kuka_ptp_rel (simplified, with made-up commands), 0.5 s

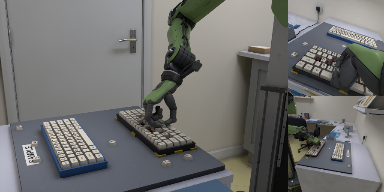R joints -47 53 130 -44 88, 302 -296 35, 16 30 -94, 87 -49 -1, 4, tips 18 32 106, 18 59 108, 7 43 68, -10 41 60. Torso joints 790. Base. Camera 1003 133 364, -79 -55 -28, -58 82 1

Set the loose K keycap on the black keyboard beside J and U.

PTP_REL {A1 -0.04, A2 0.04, A3 0.01, A4 0.02, A5 0.05}
GRIP(15.8)
SET_thumb({thumb_x -0.6, thumb_y -9.3, thumb_z 1.6})
SET_index({index_x -2.0, index_y 12.1, index_z 0.6})
SET_middle({middle_x 0.0, middle_y 0.0, middle_z 1.6})
SET_ring({ring_x 0.0, ring_y 0.0, ring_z 1.1})
